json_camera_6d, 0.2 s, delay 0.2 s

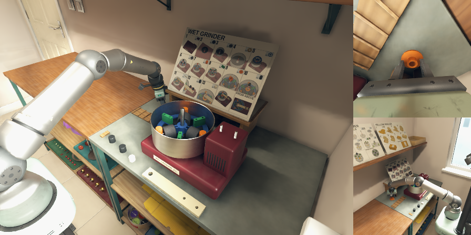R -68 -62 1134, 21 77 60, -11 -60 80, 42. Base. Camera 1494, 0 -80 -60
{"arm": {"position": [-0.068, -0.062, 1.134], "rotation": [-0.972, 0.230, 0.042, -0.107, -0.596, 0.796], "gripper": 0.042}, "base": [0.000, 0.000, 0.000]}

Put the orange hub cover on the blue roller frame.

{"arm": {"position": [-0.070, -0.065, 1.131], "rotation": [-0.972, 0.230, 0.042, -0.107, -0.596, 0.796], "gripper": 0.000}, "base": [0.000, 0.000, 0.000]}
